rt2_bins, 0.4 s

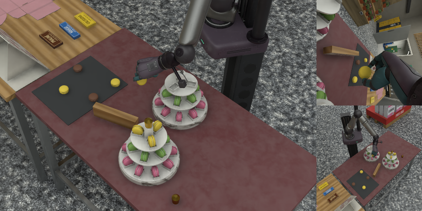R 457 257 209, 18 -53 -82, 98 20 9, 21, tips 15 22 124, 14 70 125, 6 45 63, -10 43 56, -22 41 51. Base. Camera 665 1454 1439, -15 -64 -75, -98 22 1

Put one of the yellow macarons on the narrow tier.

0 92 141 128 86 155 153 239 128 128 128 128 128 128 128 128 128 128 128 128 128 128 128 128 128 128
